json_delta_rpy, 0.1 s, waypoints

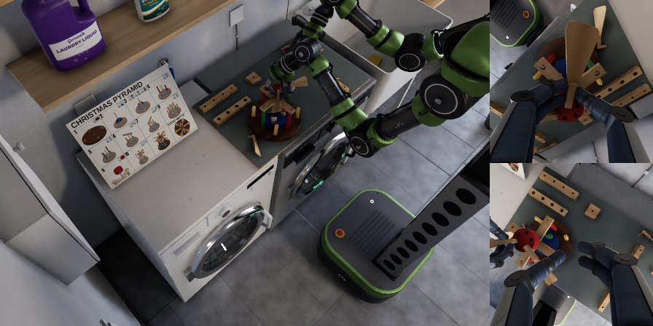R 644 112 1145, 33 26 -91, 62 -79 0, 17, tips 0 -17 145, 12 16 146, -12 16 146. L 581 255 1071, 3 -1 -100, 71 71 1, 5, tips 0 11 144, 12 -10 146, -12 -12 146. Base. Camera -33 1015 2198, 37 -36 -86, -68 -73 1

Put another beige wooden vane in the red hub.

{"right": {"position": {"x": -0.2, "y": 1.1, "z": -0.1}, "rotation": {"roll": -0.3, "pitch": 0.0, "yaw": 0.4}, "thumb": {"thumb_x": 0.0, "thumb_y": -0.1, "thumb_z": 0.1}, "index": {"index_x": 0.0, "index_y": 0.1, "index_z": 0.0}, "middle": {"middle_x": 0.0, "middle_y": -0.9, "middle_z": -0.1}}, "left": {"position": {"x": -0.2, "y": -0.8, "z": 1.1}, "grip": 0.00, "thumb": {"thumb_x": 0.0, "thumb_y": -3.0, "thumb_z": -1.0}, "index": {"index_x": 0.0, "index_y": 3.0, "index_z": -1.0}, "middle": {"middle_x": 0.0, "middle_y": 3.0, "middle_z": -1.0}}, "base": {"forward": 0.8, "left": 0.8, "turn_left": 0.0}}
